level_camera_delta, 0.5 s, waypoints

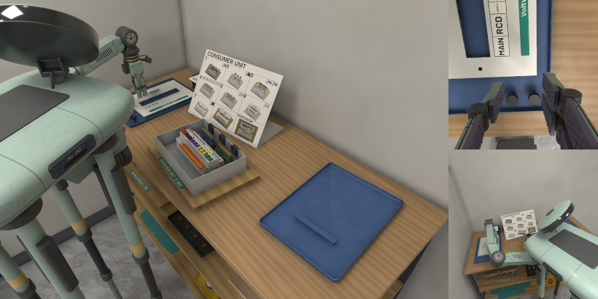R -408 695 1296, 0 100 0, 60 0 -80, 44. Base. Camera 829, -2 63 78, 100 4 0

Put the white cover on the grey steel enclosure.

R500500499500500500500 B510538522
